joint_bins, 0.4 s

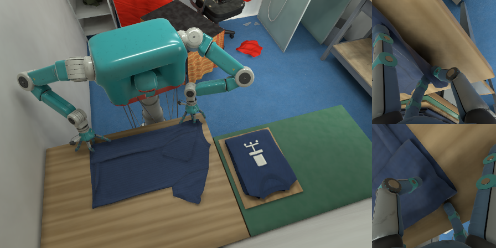R joints -47 60 -9 141 -163 58 48, 168 -401 26, 37 -4 -93, -92 10 -37, 52, tips 0 -33 123, 92 0 112, 0 32 123, -96 0 108. L joints 57 49 -110 141 -163 81 -68, 238 198 27, 33 -5 -94, -94 13 -33, 0, tips 0 2 123, 83 0 119, 0 -11 123, -75 0 122. Torso joints 494. Base. Camera 834 -116 1132, -46 20 -86, 41 91 0

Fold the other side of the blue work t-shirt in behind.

139 142 132 133 157 149 130 105 128 128 128 128 128 128 128 128 128 128 128 128 128 128 128 128 128 128 128 0 128 128 128 128 128 128 128 128 128 128 128 128 128 128 128 128
